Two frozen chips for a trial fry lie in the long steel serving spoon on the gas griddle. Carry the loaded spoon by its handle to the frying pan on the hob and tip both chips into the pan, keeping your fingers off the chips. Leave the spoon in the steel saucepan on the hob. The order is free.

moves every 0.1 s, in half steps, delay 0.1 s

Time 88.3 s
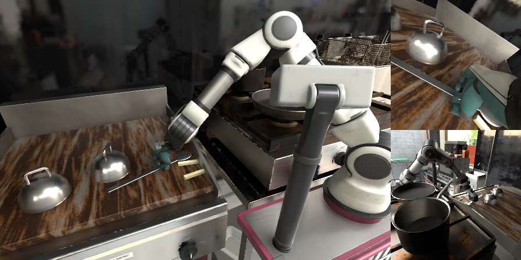C527 R468622412493600496440499580005t518532606i519561608m507545563r490542556e560510417

hold
R502498499502502499500
R504500498501502497500
R506502493
R509502485499502498500
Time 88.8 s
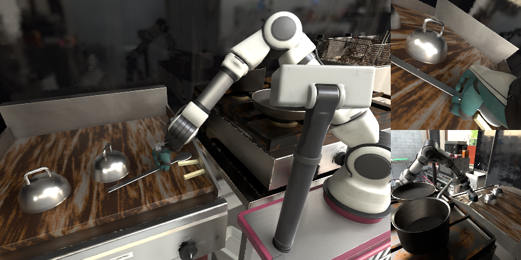C527 R468623412494600497441499580005t518532606i519561608m507545563r490542556e560510416

R509500475
R508498466e492502492
R508496462502502499500e494502490
R510498461
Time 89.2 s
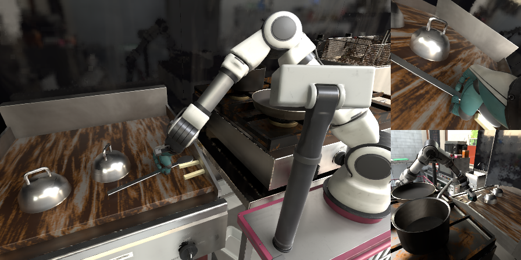C527 R470624408494600497441499581005t518532606i519561608m507545563r490542556e559510415

R510498461
R509498464
R504496464500502500500
R498496468500504500500
